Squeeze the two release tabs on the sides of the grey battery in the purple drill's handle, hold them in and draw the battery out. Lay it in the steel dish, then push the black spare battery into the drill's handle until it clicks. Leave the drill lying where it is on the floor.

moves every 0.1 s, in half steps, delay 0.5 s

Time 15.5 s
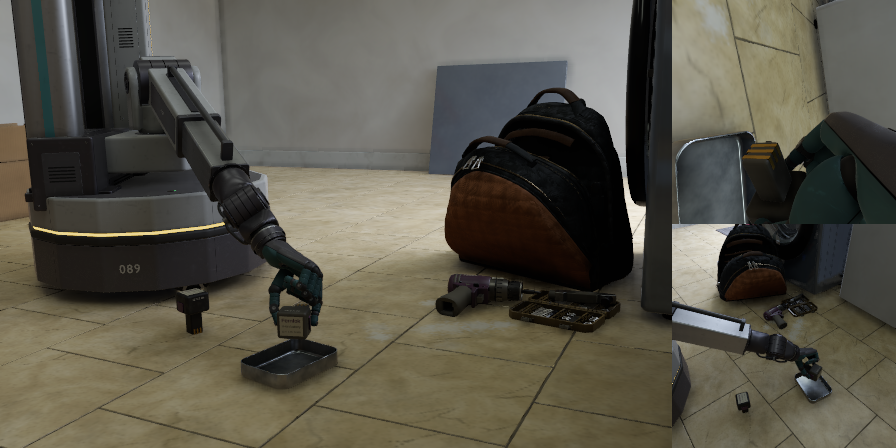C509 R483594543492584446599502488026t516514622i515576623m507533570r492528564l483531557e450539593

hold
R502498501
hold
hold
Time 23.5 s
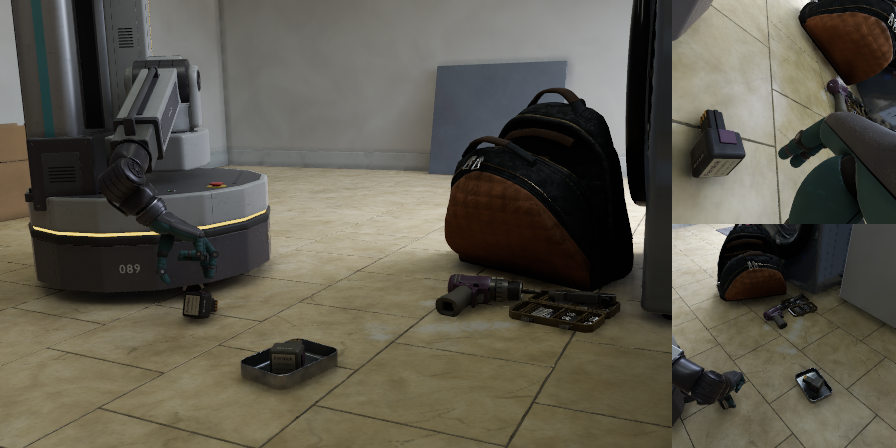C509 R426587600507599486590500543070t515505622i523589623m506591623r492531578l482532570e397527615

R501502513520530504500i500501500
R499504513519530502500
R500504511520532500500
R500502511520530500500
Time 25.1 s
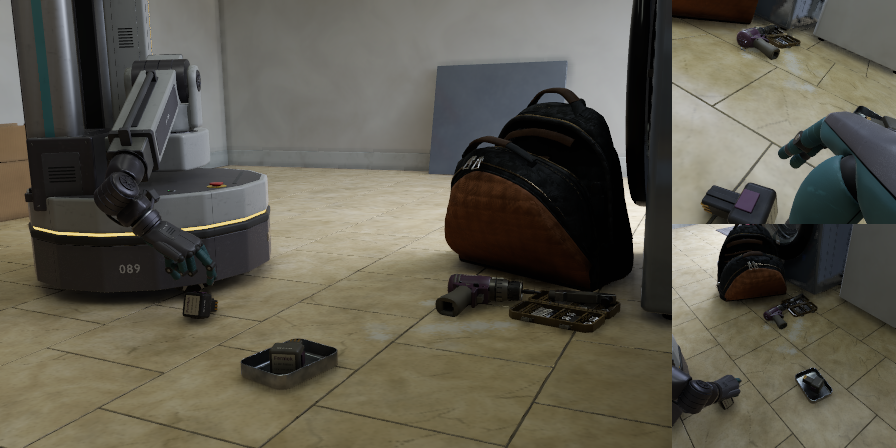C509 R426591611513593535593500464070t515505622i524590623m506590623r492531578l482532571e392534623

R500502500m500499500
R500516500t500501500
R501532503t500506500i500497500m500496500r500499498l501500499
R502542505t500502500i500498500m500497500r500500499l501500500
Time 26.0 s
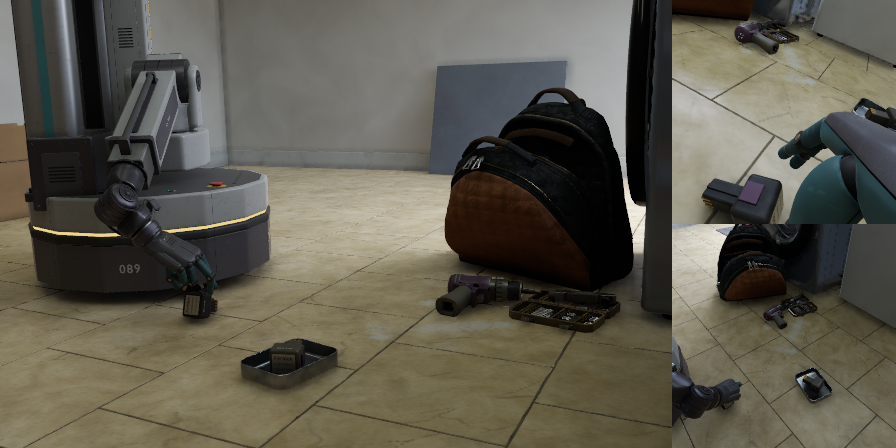C509 R426597611514593535593500464068t515507622i524590623m506589623r492531578l482532570e392539622

R500504500t500498500l500500501
Rt500498500i500499500
Rt500504500i500495500m500497500r501500498l501500499
Rt500501500i500501500m500499500r501500500l501500500
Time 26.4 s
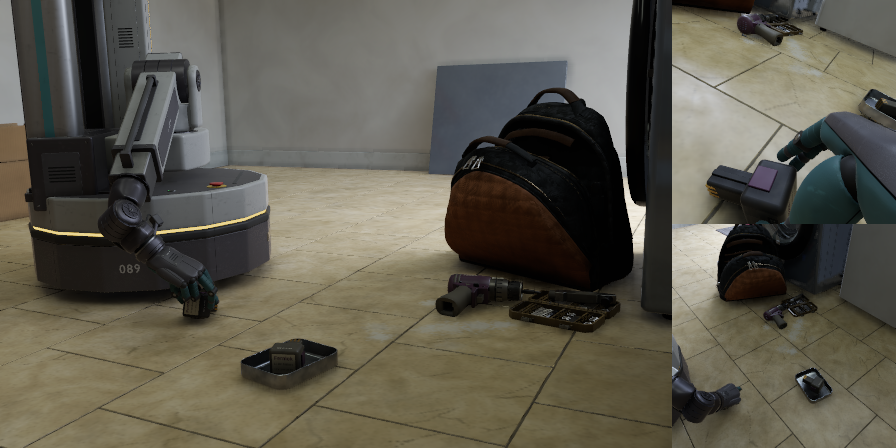C509 R427604613513593535593500464058t515512622i524586623m506584623r492531577l482532569e392546623

Rt500504500i500499500m500496500
Rt500503500i500497500m500495500
Ri500498500
Rt500501500i500497500m500495500
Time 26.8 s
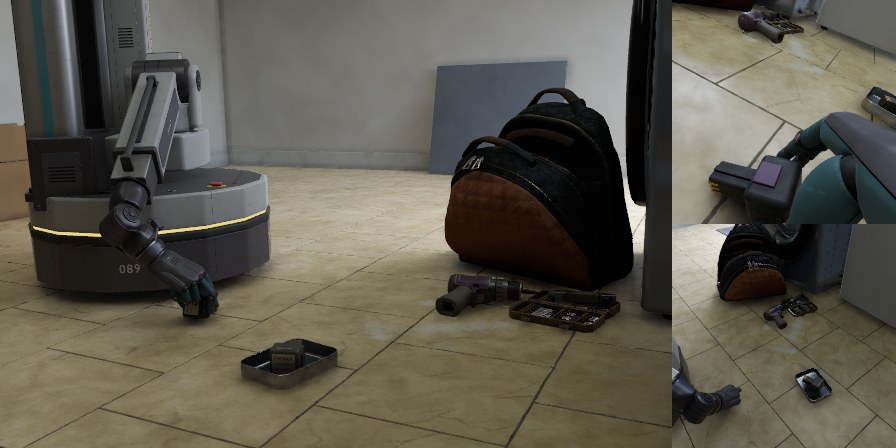C509 R427606613513593535593500464058t515510622i524583623m506583623r491531578l481532571e393547623

Rt500498500i500497500m500495500
hold
Rm500501500
Ri500495500
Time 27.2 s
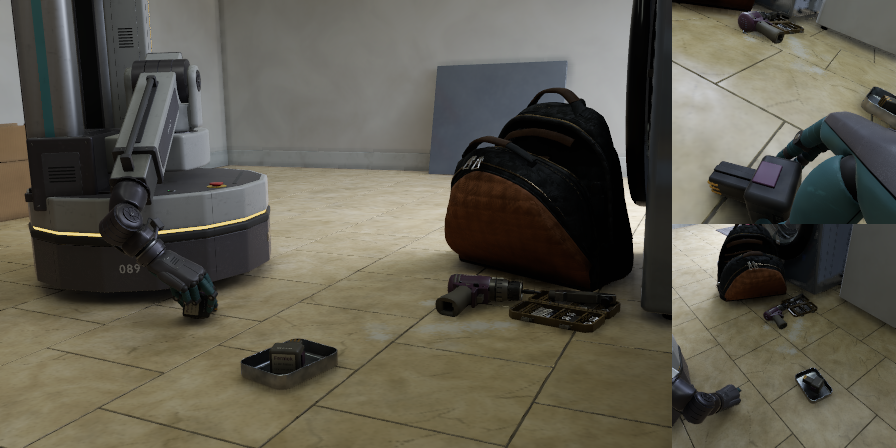C509 R427606613513593535593500464052t515514622i524582623m506580623r492531578l482532570e393547623

Ri500494500
Ri500493500
Rt500503500i500497500m500499500
Rt500509499i500495499m500496499r500499497l501500499
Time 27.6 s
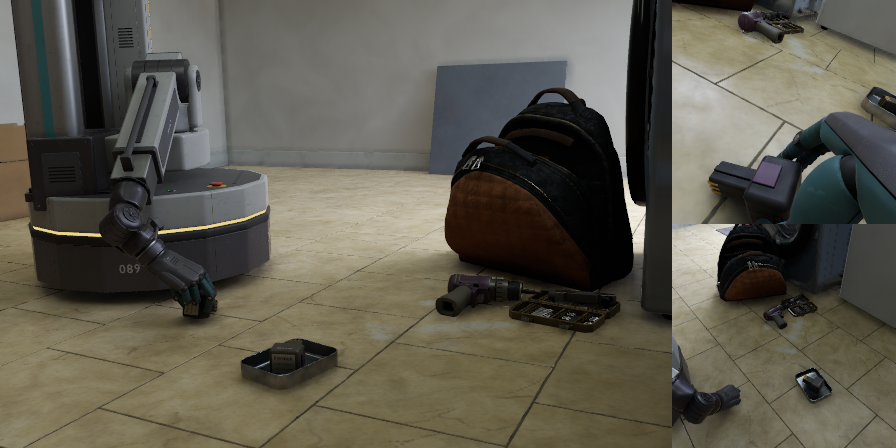C509 R427606613513593535593500464048t515513622i524578623m506575623r492531578l482532570e393547623

Rt501515498i499492499m500493499r500499496l501499496
Rt501516497i499491498m500493498r500499496l502499496
Rt501517497i499488498m500492498r500499496l502499496
R500494500r500499496l502500496
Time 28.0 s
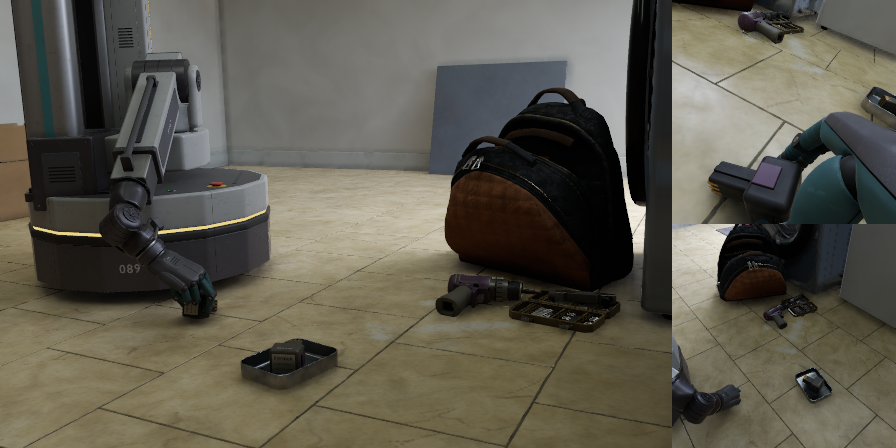C509 R427606613513593535593500464048t515512622i524573623m506576623r492531578l482532570e393547623

R500486500r500499496l501499496
R500474500t502517497r500499496l501499496
R500468500r500499496l500499496
R500476500r500499496
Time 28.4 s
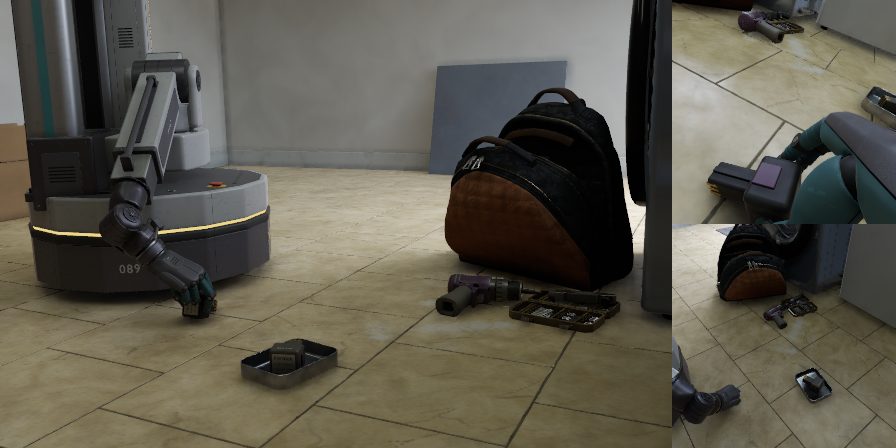C509 R427606613513593535593500464043t515515622i524573623m506574622r492530575l483531567e393547623

Rr500499496
Rr500499496l500501499
R500498500
R500496500
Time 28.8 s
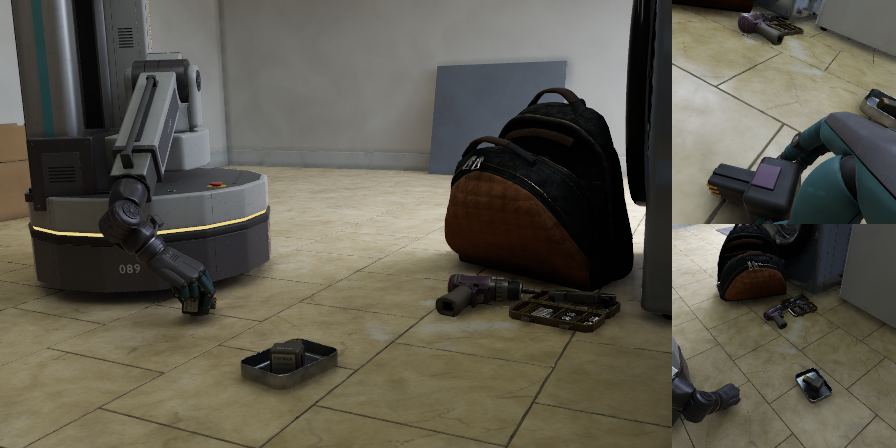C509 R427602613513593535593500464043t515514622i524572623m506573622r492529571l484530561e393543624

R500488500r499500497l500501499
R503480499499502502500
R513474495497506503500
R529474488492510503500
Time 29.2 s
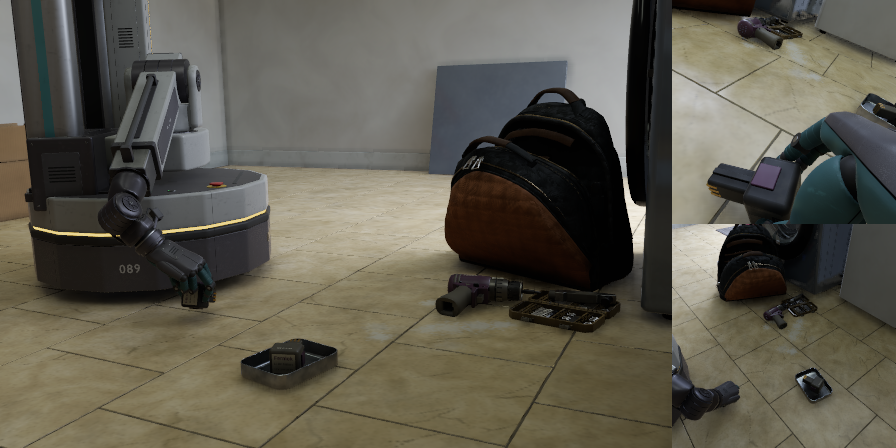C509 R427600613513593535593500464043t515514622i524572623m506573622r492528566l483530558e393542624

R552480481484518506500t503518497r500501498
R568488472478524510500
R580494471475526513500
R584494471474528515500
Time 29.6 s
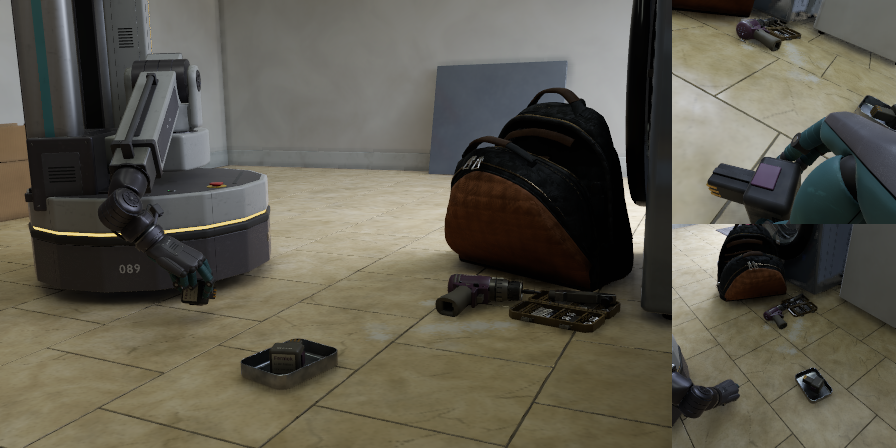C509 R428597612513593534592501462043t515514622i524572623m506573622r492528565l483531557e393539625

R585494473474530515500
R586494476473530517500
R587494480475530518500
R586494482477528518500
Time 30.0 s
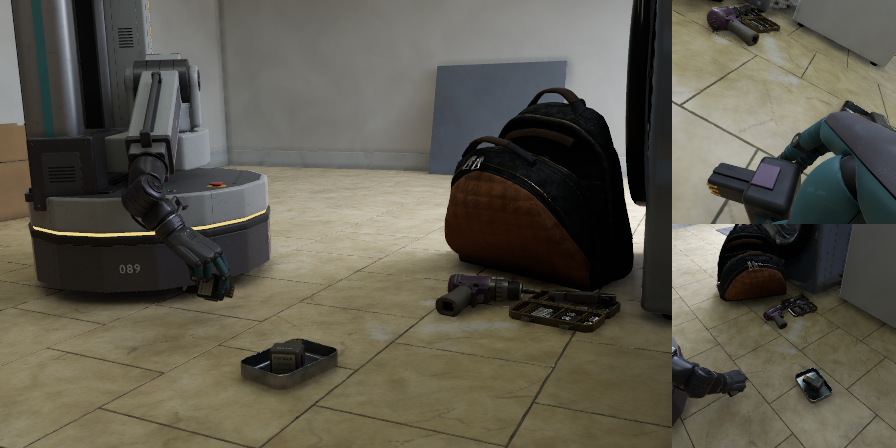C509 R438595608511597522587501451043t515514622i524572623m506573622r492529564l483531557e402535629

R587494485479528519500
R588494487478528521500
R586494491480528522500
R581494493482528523500
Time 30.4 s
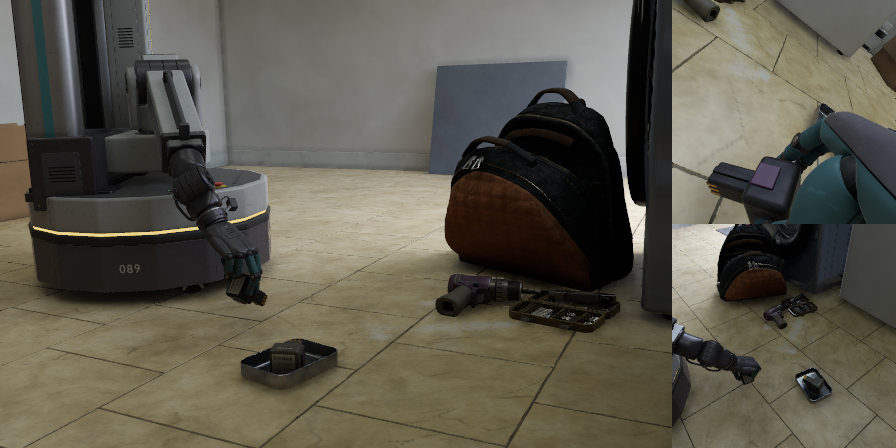C509 R457594601499600501573501432043t516514622i524572623m506573622r492529564l483531556e426532638

R579494494484530523500
R575494497484530523500
R572496500485528526500
R568496503488528528500
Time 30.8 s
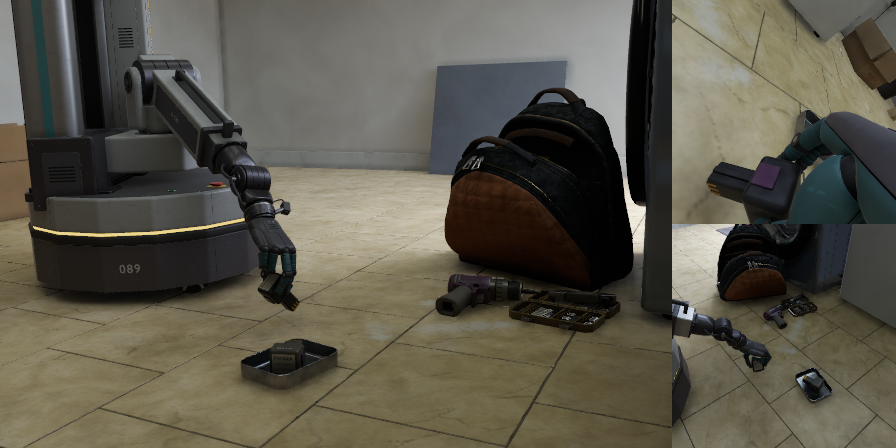C509 R474593599483598489558501418043t516514622i524572623m506573622r492529564l483531556e450532642

R565496506491528527500
R564498508491528527500
R561498509493528527500
R559498510495530528500
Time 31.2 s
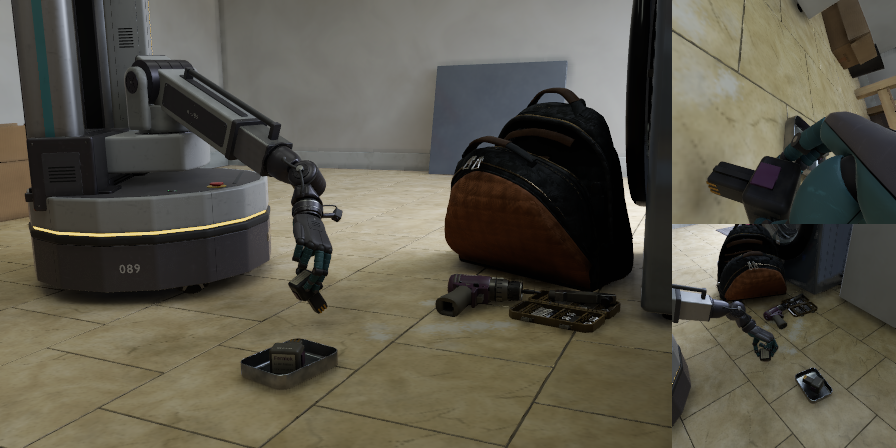C509 R489592598463591483539499408043t516514622i524572623m506573622r492529564l483531556e476535645

R554498510496530529500
R552498511498528530500
R542502509501522524500
R532508507500518520500
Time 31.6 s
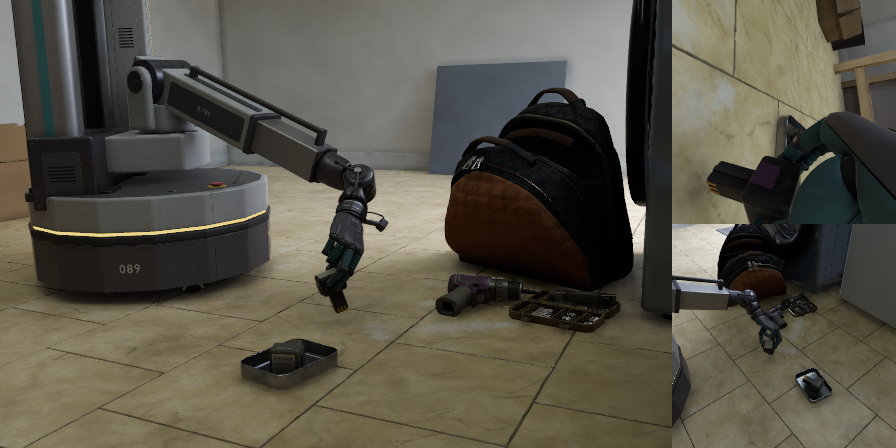C509 R501592599443581487520499402043t516514622i524572623m506573622r492529564l483531556e502539645

R518518503
R508522501500504504500t500518496m500494499
R500518500
R500512500
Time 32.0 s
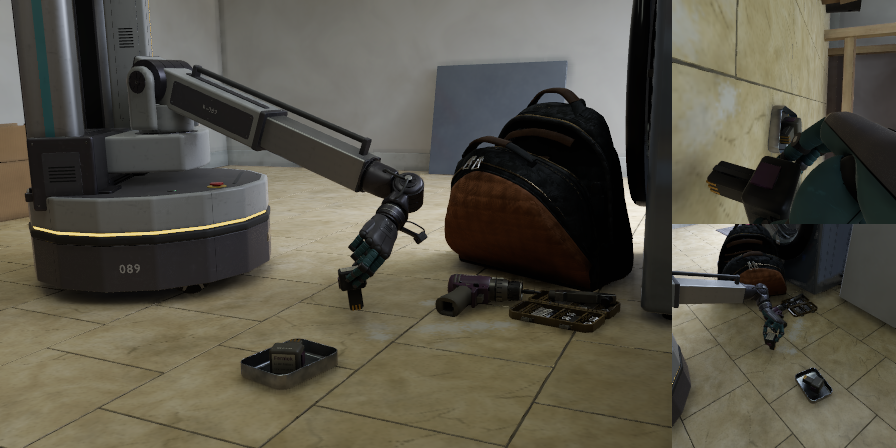C509 R510591602428569497503499400043t517514622i524572623m506573622r492529564l483531556e520544643

hold
R501502498
hold
R500500500
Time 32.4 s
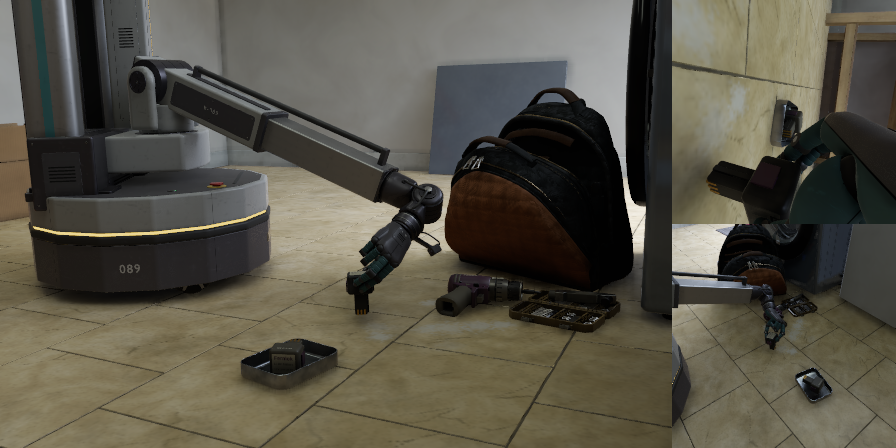C509 R514595603423564502496498400043t516515622i524572623m506573623r492529564l483531556e530550641

hold
R502506501501500507500
R502512501502500512500
R502514501501500509500
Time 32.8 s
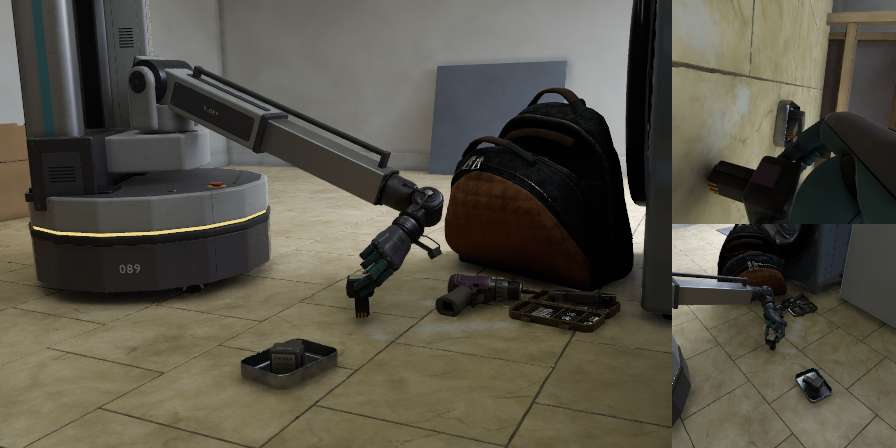C509 R514596603423564502496499400043t516515622i524572623m506573623r492529564l483531556e530551640

R500508500
R501504498
R501504498t500513498i499492499m500495499
Rt500505500i499497500m500498500r500500499
Rt501500500i500501500m500501500r500500501l501500500
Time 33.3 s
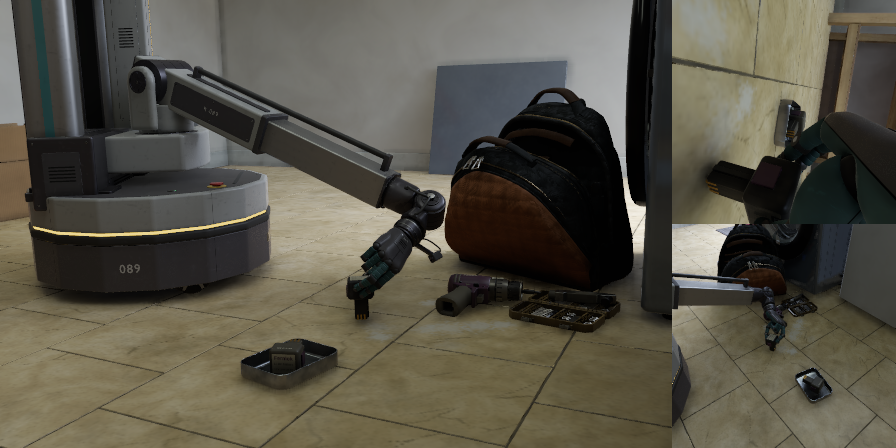C509 R514597603421561502496499400043t516515622i524572623m506573623r492529564l483531556e532553640

Rt501499500r499500500l499500500
Rt501499500i500501500r500500499l499500500
Rm500501500r500500499l500500501
Rt501497500i500503500m500503500l501500500
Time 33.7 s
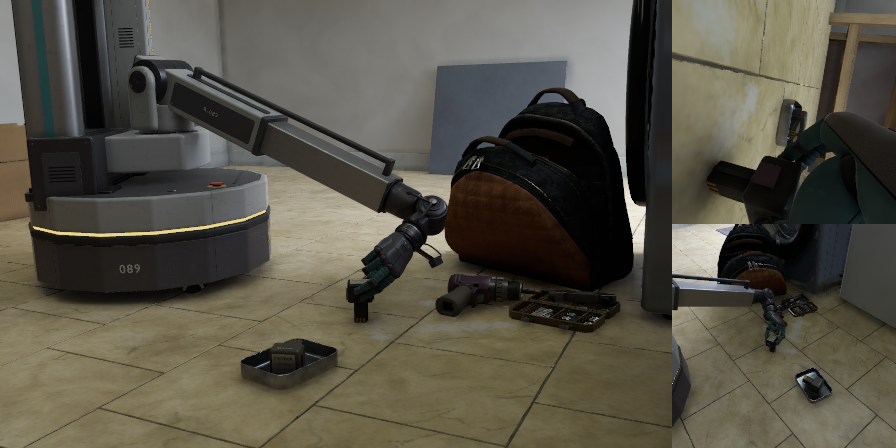C509 R514599603420560502496499400043t515515622i524573623m506573623r492529564l483531556e532555640

Rt500494500i500508500m500509500r500500503l501500504
Rt500492500i500512500m500511500r500501506l500500504
Rt499493500i500512500m500511500l500501507
Rt499497500r499502509l500501509
Rt499500500i499503500r499502508l500501509
R500498500i499502500m500502500l500500505
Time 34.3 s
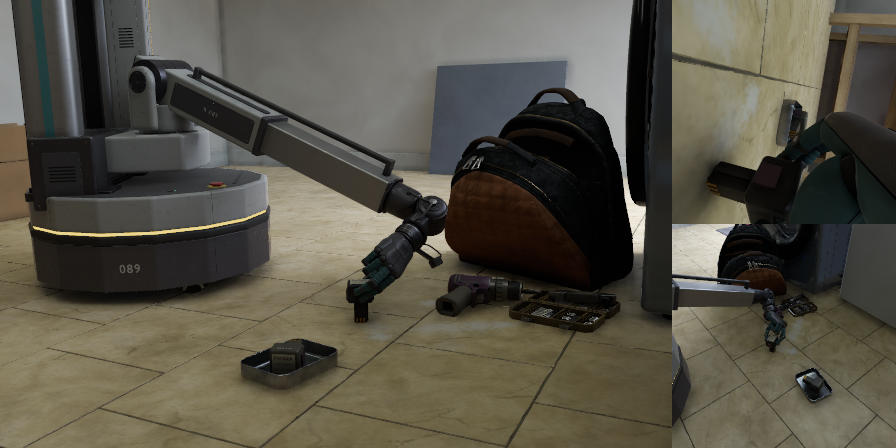C509 R514599603420560502496499400048t516512622i524575623m506576623r492529564l482531557e532555640

R502492501t500500499m500502500r500501503l500501504
R502484501i500502500
R506472501t500499500
R509460499500498500500
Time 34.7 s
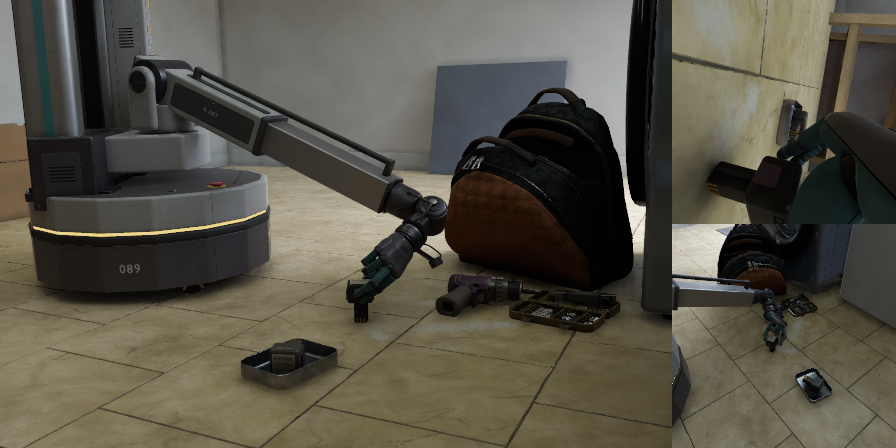C509 R514599603420560502496499400070t515504622i524589623m507589623r492530573l482532565e532555640

R510454502501492498500
R507456503500486496500
R504466506501476494500
R501476509502466490500
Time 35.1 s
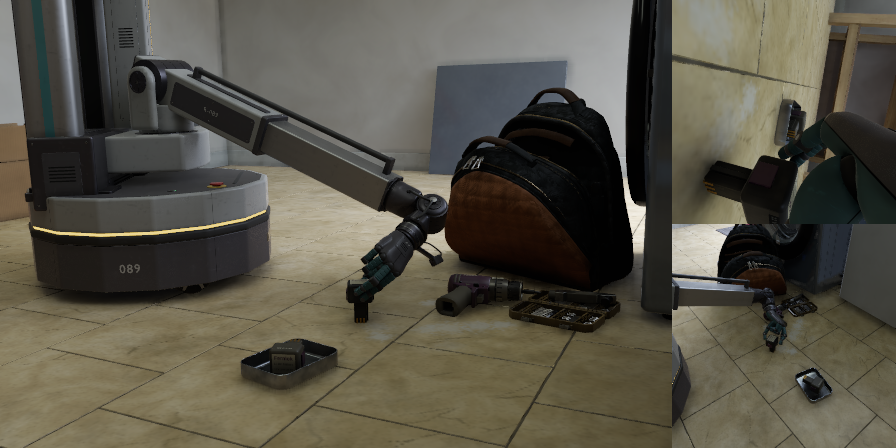C509 R514597603420560502496499400071t515505622i524591623m507591623r491531578l482532570e533552640

R498488510503462488500
R494494508501462487500
R494498508503462488500
R494500508505462489500
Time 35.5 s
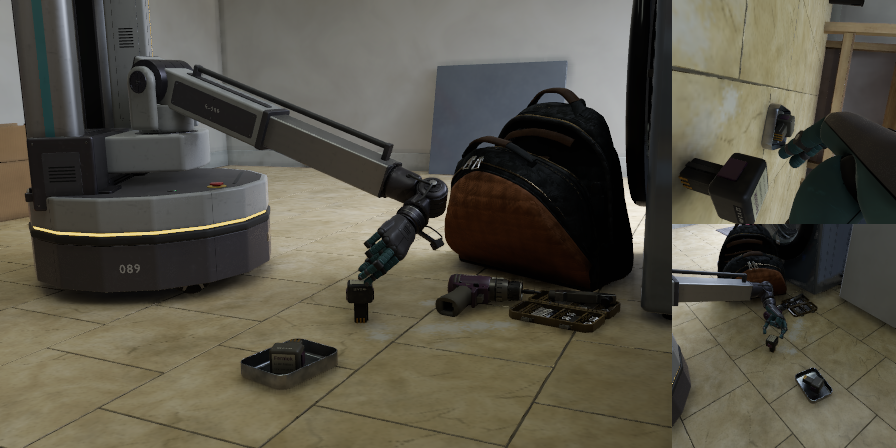C509 R516588603421562497504499400072t515504622i524591623m507591623r491532578l482532570e530544644

R492500508505462489500
R492500508505462489500
R492498508507462490500
R492498508507460490500
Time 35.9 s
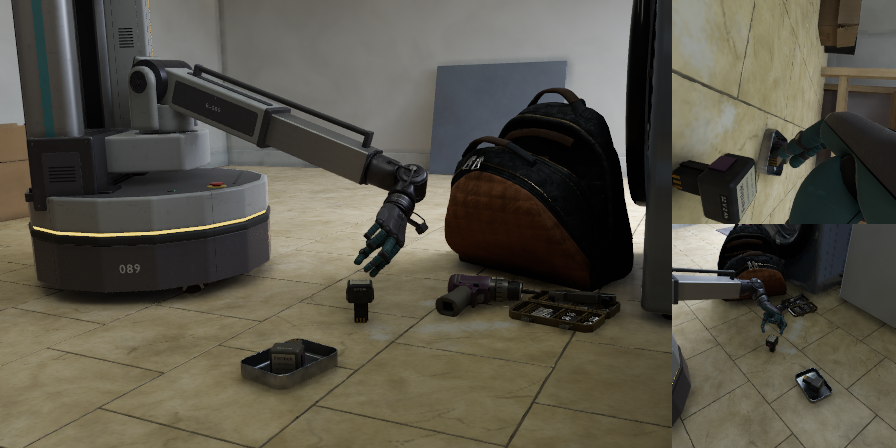C509 R516585604430568478530499405072t515504622i524591623m507591623r491532578l482532570e517539652

R491498505507462490500
R491500505508462491500
R491500505509462493500
R491498505509462493500
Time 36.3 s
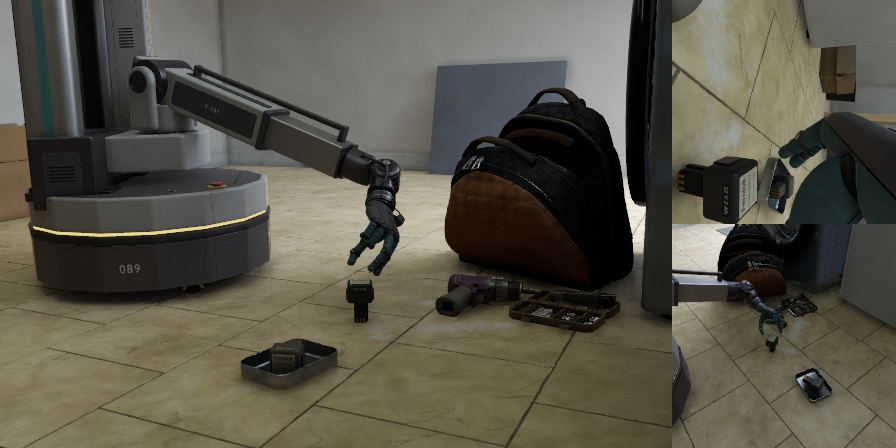C509 R515586605444574463555500416072t515504622i524591623m507591623r491532578l482532570e503536656

R492500503511462494500
R492500503511462494500
R492500503511462494500
R491500505511462494500
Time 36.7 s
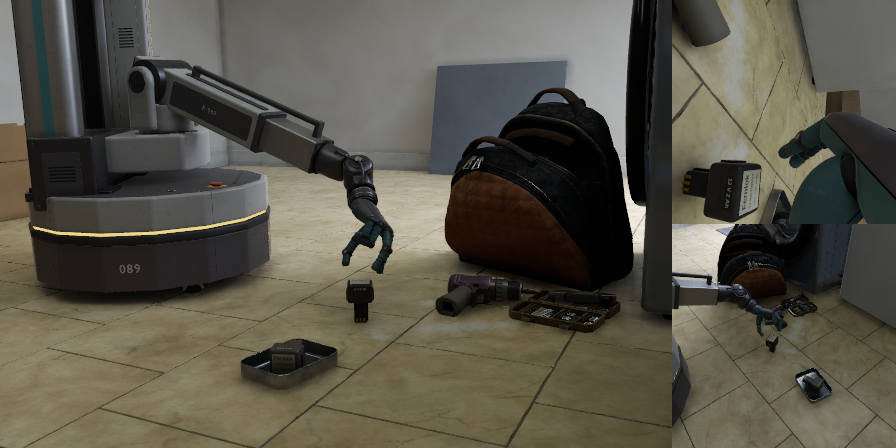C509 R514585606458579455573500432072t515504622i524591623m507591623r491532578l482532570e492534657

R492500503512462497500
R493500501512462498500
R495500502512466498500
R495502502509470499500
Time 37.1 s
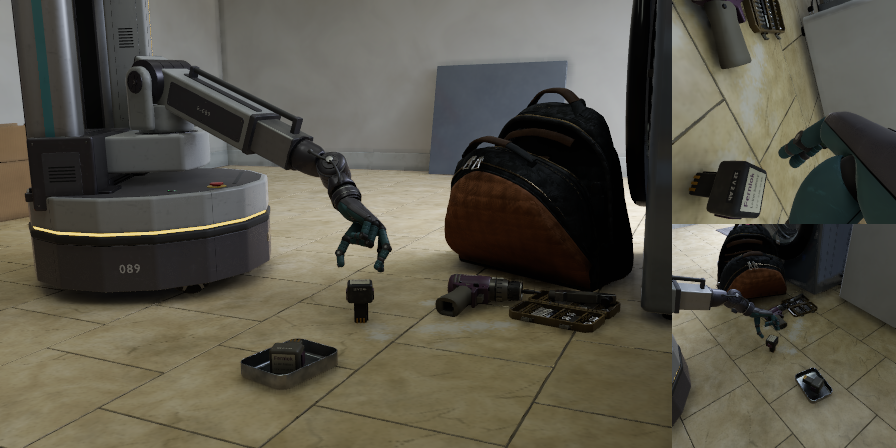C509 R513585607475584452589501455072t515504622i524591623m507591623r491532578l482532570e480531654

R497504501507480499500
R500506500504488500500
R502506501
R500506500
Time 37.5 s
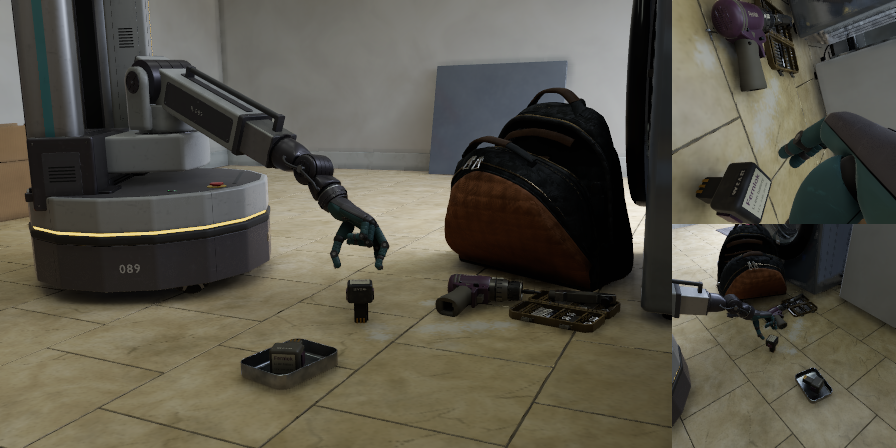C509 R512585607492589454599500484072t515504622i524591623m507591623r491532578l482532570e470529646

R500504500
hold
hold
R504514495t500501500i500499500m500499500
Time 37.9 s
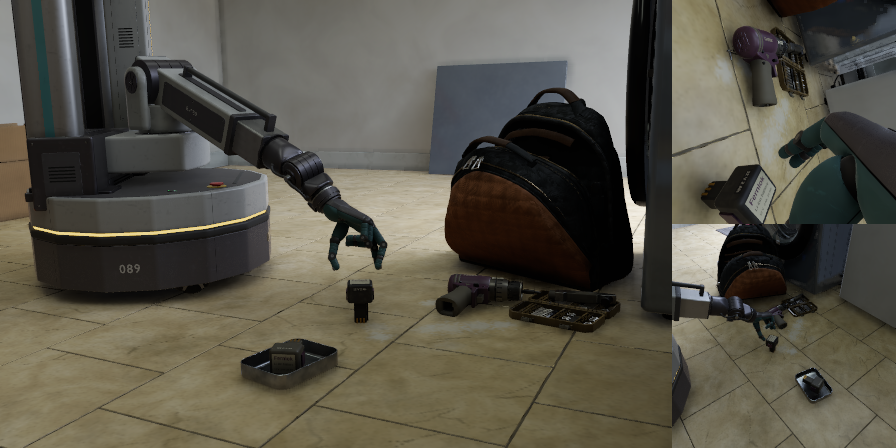C509 R512586608498591458600500496072t515504622i524591623m507591623r491532578l482532570e468529643

R509530489500498500500
R508540486
R503542488500498500500t500502500i500497501m500499500
R500536489i500496501
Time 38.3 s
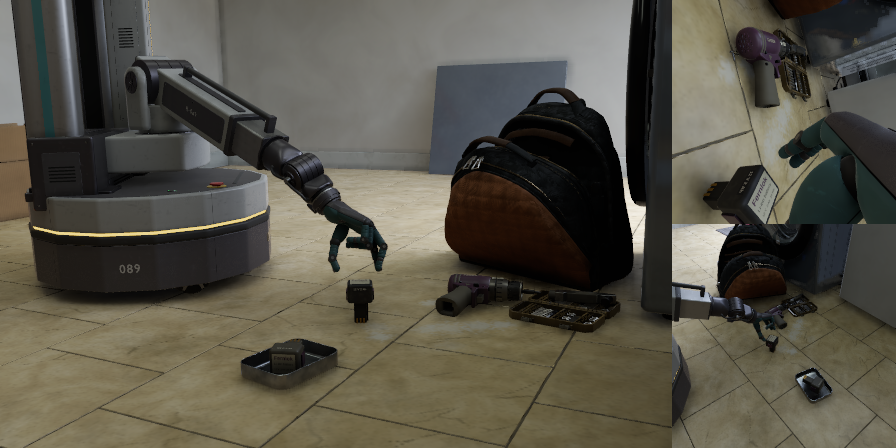C509 R512587608499591458600500497072t515504622i524591623m507591623r491532578l482532570e468530643

R499530493t501507500i500494501m500497500r500499498l501500499
R500520496t500502500i500499500r500500499l500500501
R499510497t500502500i500501500m500499500
R501504498t500506500i500499500m500497500r500499497l501500499
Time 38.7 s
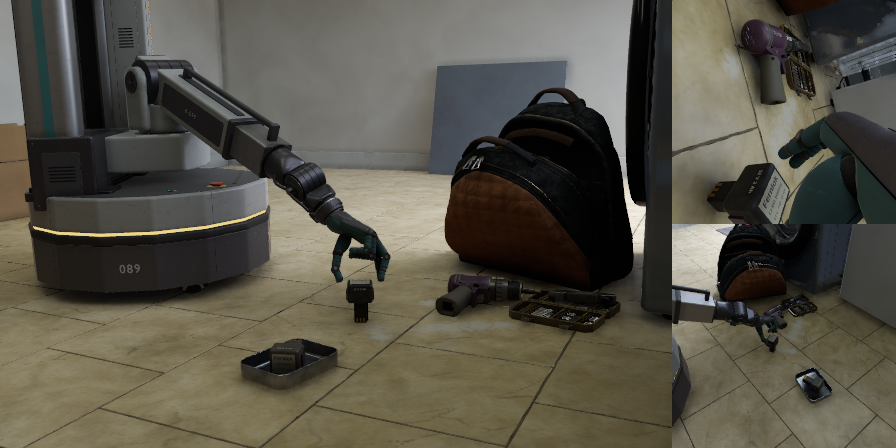C509 R513594605499591458600500498070t515505622i524590623m507590623r491532578l482532570e469536640

R500502500t500499500i500501500m500499500r500500501l501500501
Rt500502500i500502500m500498500r500499500l501500500
Rt500506499i500499500m500495499r500499498l501500499
Rt501512498i500495500m500493499r500499496l501499496
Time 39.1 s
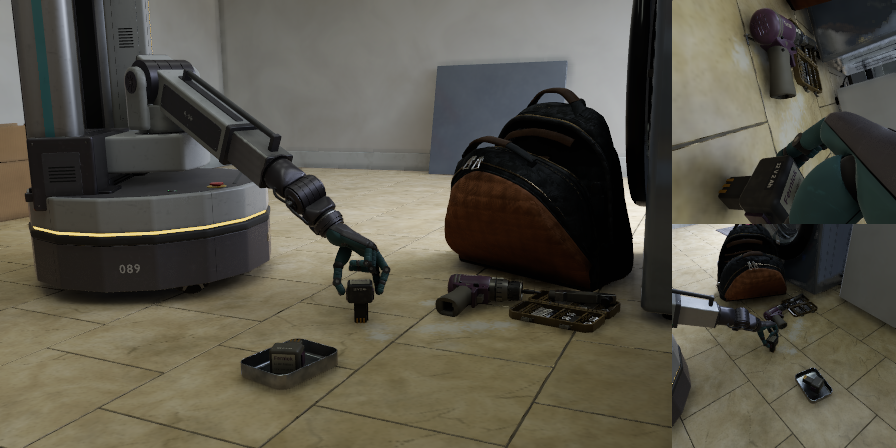C509 R513599604499591458600500498063t515509622i524586623m507588623r491531578l482532570e469540638

Rr500499496l502499496
Rt501509499i500496500m500494499r500499496l502499496
Rt500508499i500496500m500493499r500499496l502500496
R500498500t500508499r500499496l501499496
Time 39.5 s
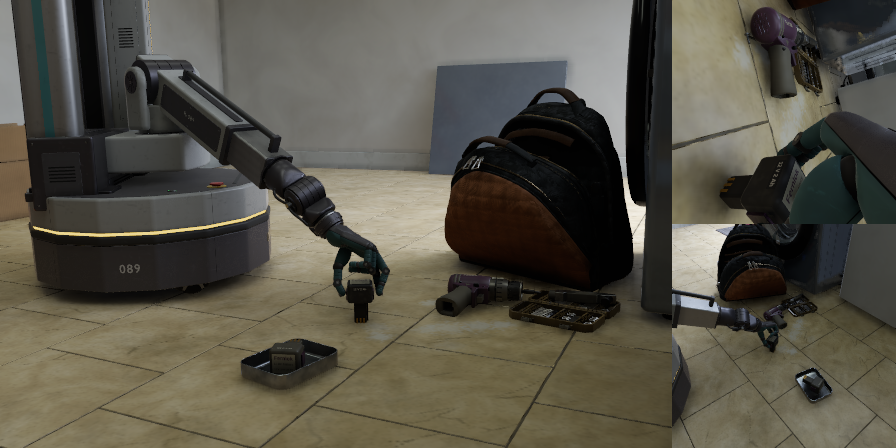C509 R513599604499591458600500498061t515510622i524587623m506586623r492531578l482532570e469540638

R500494500t499509499i500496500m499493499r500499496l501499496
R500486500t499510498i499496500m499493499r500499496l500500497
R500474500t499511498r500499496
R500468500t500511498m500493499r500499496l500501498
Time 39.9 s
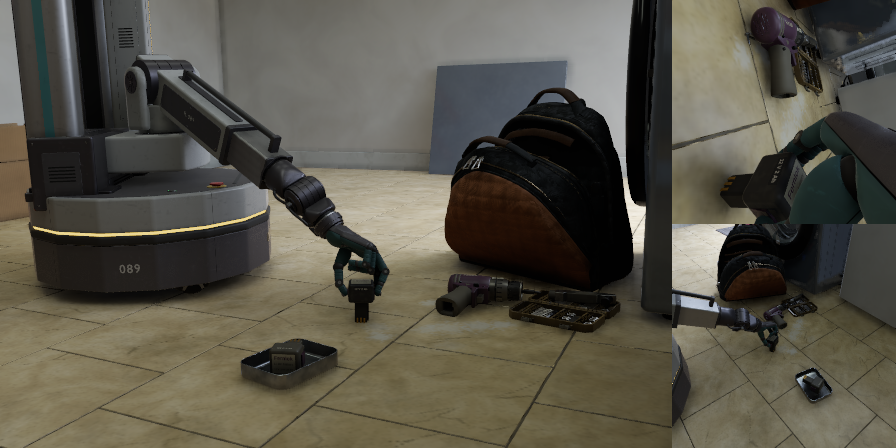C509 R513599604499591458600500498052t516516622i524583623m507583622r492530573l484531564e469540638

R502476501
Ri500496500r500500497l500501498
R500498500
hold
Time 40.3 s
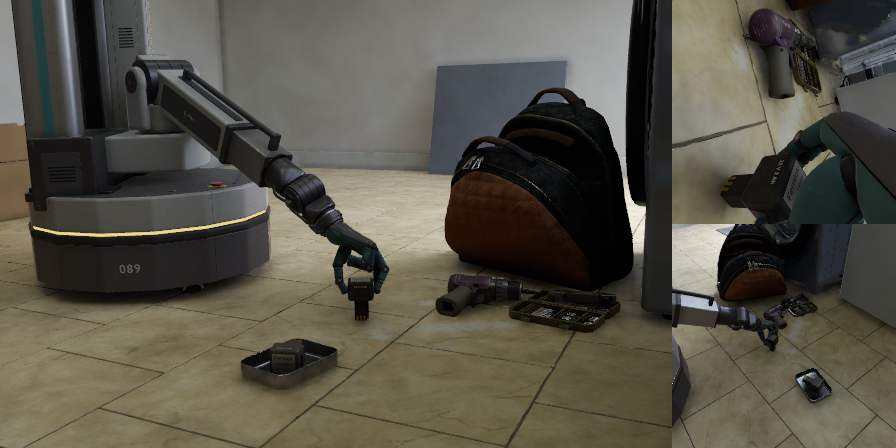C509 R513596604499591458600500498052t515515622i523582623m506582622r492528569l484530560e469538638

Rt499511498r500501498
R500494500
R502488501
R507484499502504501500t500510499i500497500r500500498
R515482495506508501500
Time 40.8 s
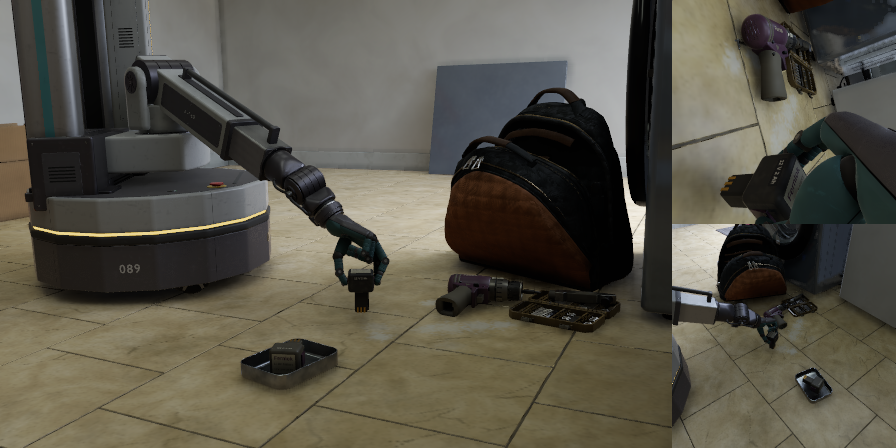C509 R513593604499591458600500498052t515515622i523582623m506582622r492528566l483531557e469535639

R529486493512514498500
R544494488517522496500
R554502486521526496500
R558502486524528495500
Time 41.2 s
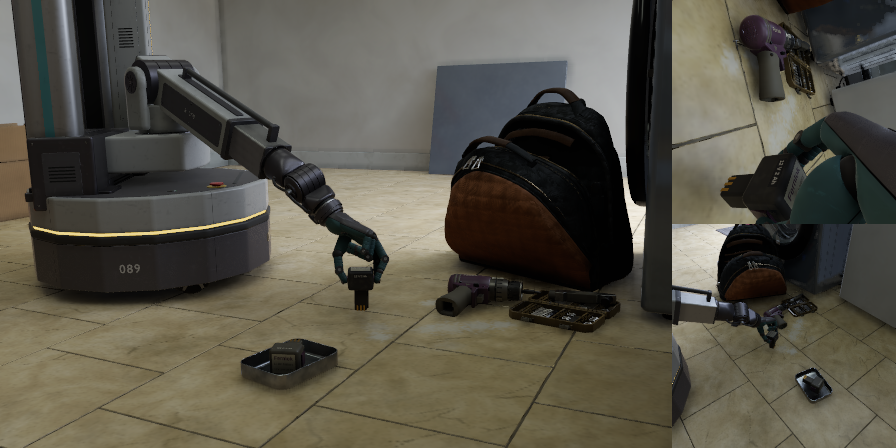C509 R513592604499591458600500498052t515515622i523582623m506582622r492529565l483531557e469535639

R558502486522528494500
R558502486523528492500
R556502485521528492500
R556502485522528490500
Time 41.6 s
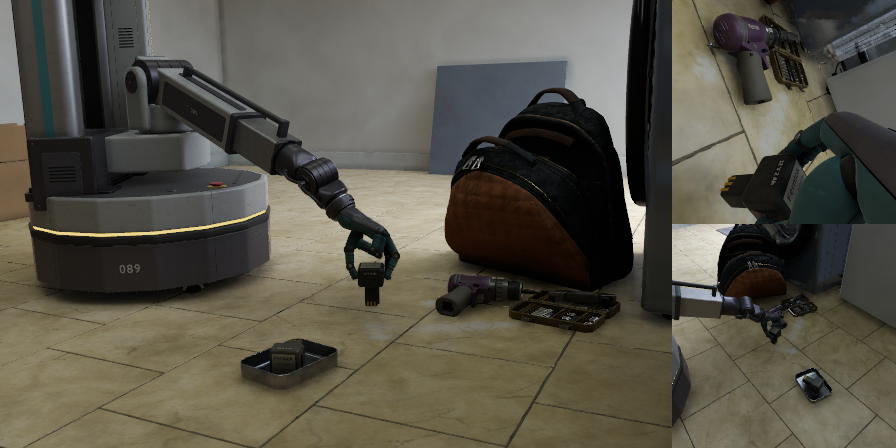C509 R521590602495595470599500483052t515515622i523582623m506582622r492528564l483531556e479532635

R556504485520528489500
R556504487521530487500
R549506488516526487500
R539510490514520488500
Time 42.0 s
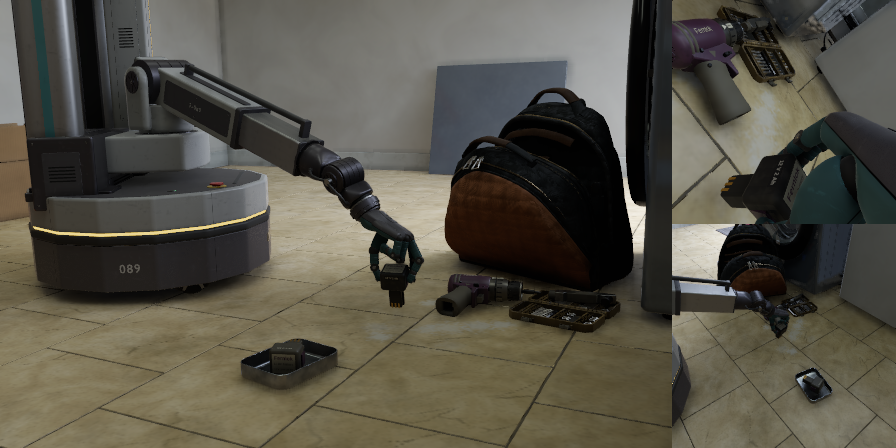C509 R532591600495599485594500466052t515515622i523582623m506582622r492528564l483531556e488532630

R525518493509512493500
R512526497503506497500
R504526500
R502520501
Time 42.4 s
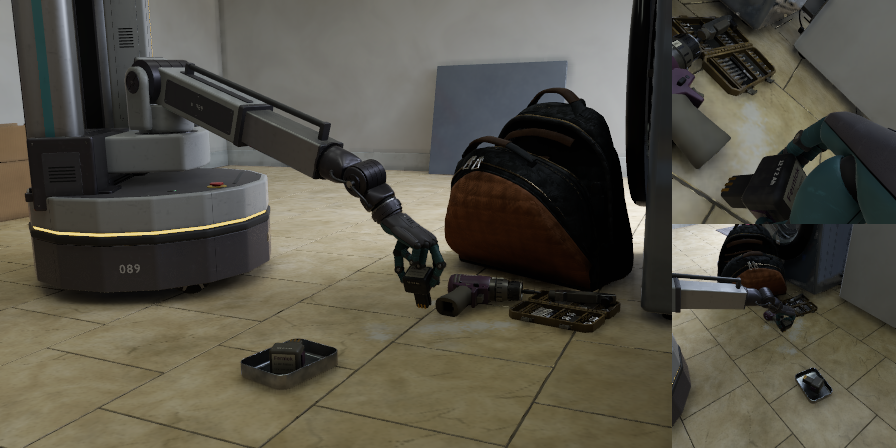C509 R545592598502600502583499445052t515515622i523582623m506582622r492528564l483531556e500534624

R496516494
R488522486497500501500
R487526484497500503500
R491530490496500505500
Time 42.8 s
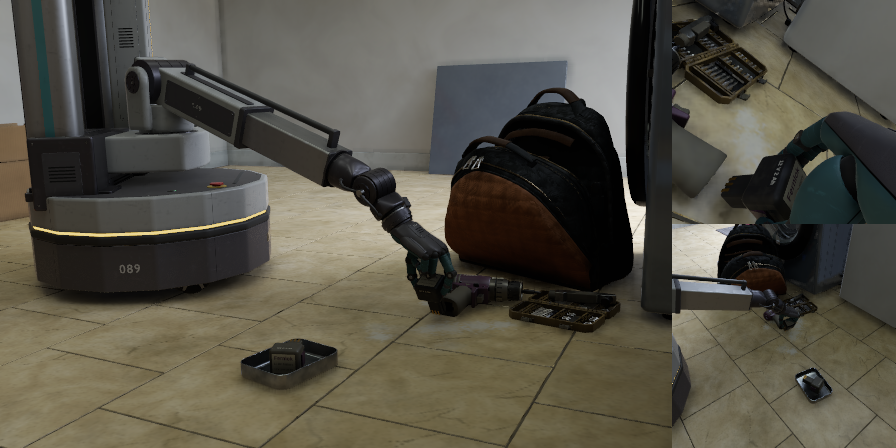C509 R548597597505600506580499440052t515515622i523582623m506582622r492528564l483531556e503537623

R495532496494500504500
R500534500
R500526500503500497500
R499510497515502489500
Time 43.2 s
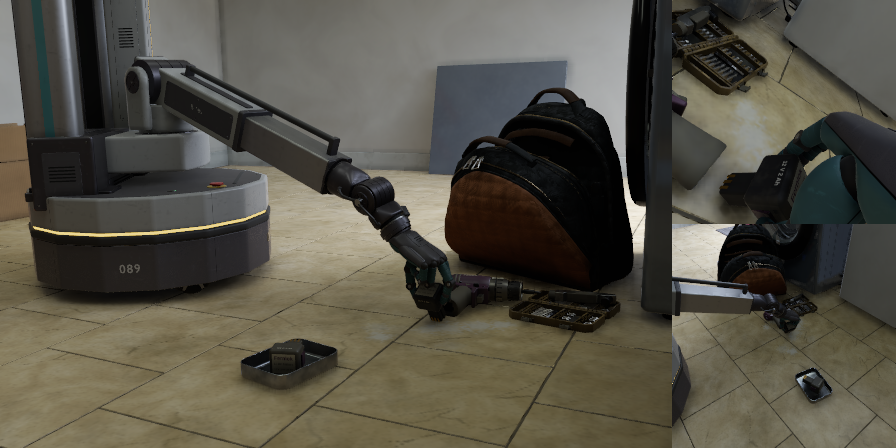C509 R547601595505600504580499440051t514515622i523582623m506582622r492528564l483531556e503541622

R497498497524502484500
R497496497528500481500
R499496497521500485500
hold
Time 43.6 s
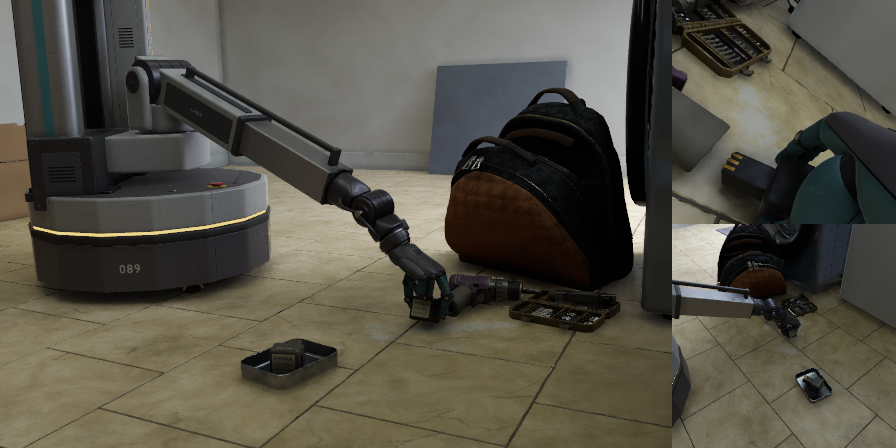C509 R546608594503600502580499440050t514516622i523581623m506582623r492528564l483531556e503547622

hold
hold
hold
hold
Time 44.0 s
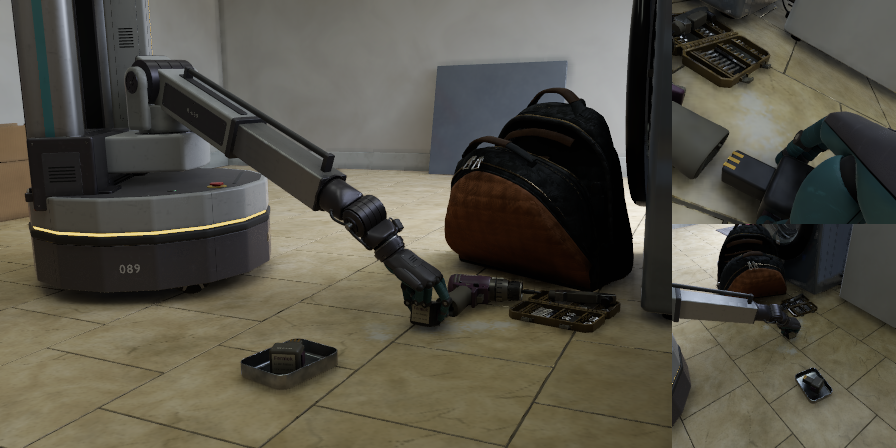C509 R546608594515597520580500439050t514516622i523581623m506581623r492528564l483531556e498549614

R500496500
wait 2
R500498500500498500500
R508498508498494504500t502517496i499493500m500489498r499501499l501500502
R513498514498490506500t503526493i499488499m500484497
R512498514l501500501
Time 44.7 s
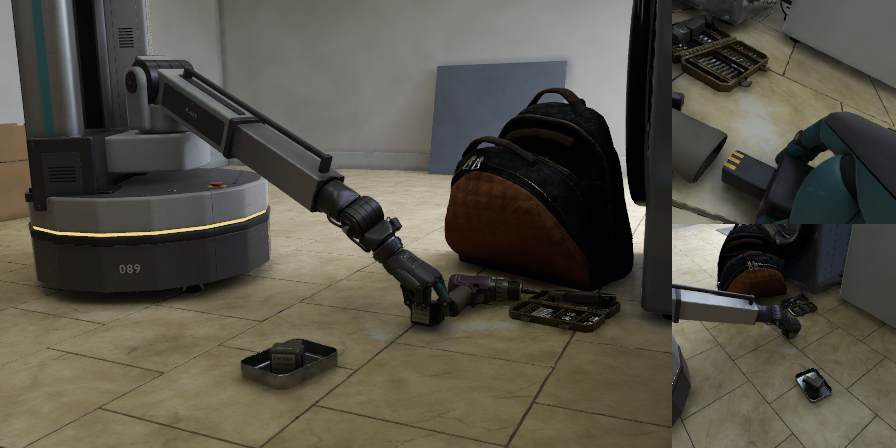C509 R546607594515597521579500439050t514516622i523581623m506581623r492528564l483531556e498549614

R504500506499498502500t502526492i499488499m499484496
Rt502527492r500500498
R500498500
hold
R503500499500500504500
